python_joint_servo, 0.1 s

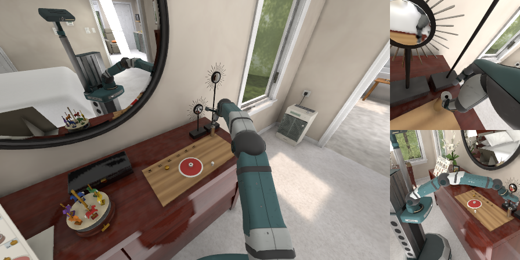R joints -2 54 49 38 23, 838 49 122, 7 24 -97, 96 -28 0, 25, tips 15 19 125, 15 75 125, 6 43 75. Torso joints 489. Base. Camera 27 173 675, 80 0 -60, 0 -100 0
arm.servo_j([-0.028, 0.944, 0.848, 0.663, 0.399])
arm.gripper.move(0.025)
arm.move_thumb(0.015, 0.019, 0.125)
arm.move_index(0.015, 0.075, 0.125)
arm.move_middle(0.006, 0.043, 0.075)
torso.move(0.489)
base.move(0.000, 0.000, 0.000)

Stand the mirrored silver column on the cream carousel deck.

arm.servo_j([-0.028, 0.946, 0.851, 0.658, 0.399])
arm.move_index(0.015, 0.075, 0.126)
base.move(0.000, 0.000, 0.001)
